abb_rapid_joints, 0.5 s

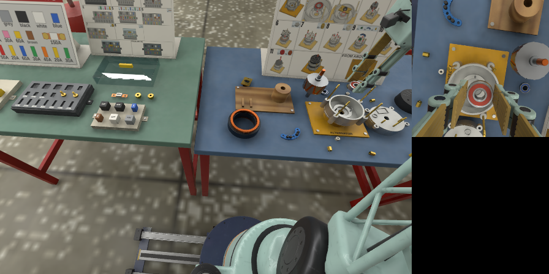R joints 28 21 115 2 44 61, 590 -287 997, 0 2 -100, 100 -1 0, 45. Torso joints 28. Base. Camera 48 215 1443, 53 3 -85, 7 -100 0
MoveAbsJ [27.8,21.3,115.2,1.7,44.2,61.4], vmax, fine, tool0;
g_MoveTo 45.4;
Set_torso [28.1];
Set_base [0.0,0.0,0.0];

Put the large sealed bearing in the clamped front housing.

MoveAbsJ [29.2,27.3,120.0,0.2,33.3,61.2], vmax, fine, tool0;
g_MoveTo 35.2;
Set_base [-0.1,0.0,0.0];
